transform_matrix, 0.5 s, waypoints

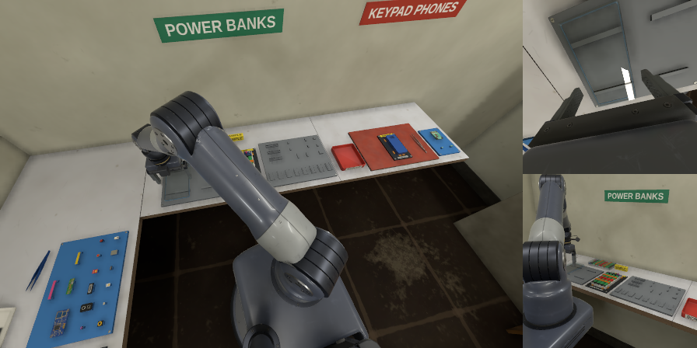R 532 326 845, -1 0 -100, -11 -99 1, 110. Base. Camera 9 133 1525, 53 -17 -83, -31 -95 0
matrix: 0.994 -0.113 -0.009 0.532 -0.113 -0.994 -0.004 0.326 -0.009 0.005 -1.000 0.845; gripper: 0.110
base: 0.000 0.000 0.000

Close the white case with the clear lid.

matrix: 0.994 -0.112 -0.007 0.533 -0.112 -0.994 0.005 0.328 -0.008 -0.004 -1.000 0.842
